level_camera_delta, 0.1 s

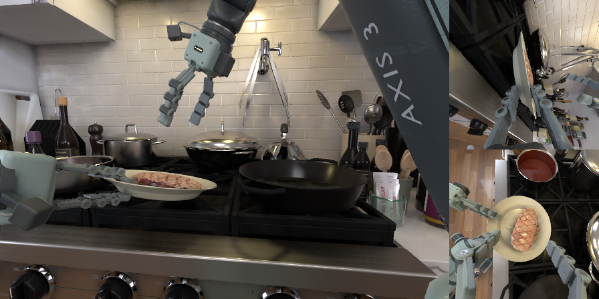R -89 1 443, -44 88 17, 37 0 93, 98. L -191 121 371, 51 27 82, 14 -96 24, 24. Camera 231, 0 14 99, 100 0 0

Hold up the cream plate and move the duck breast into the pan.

R500499499500500500500 L497513493510500494476
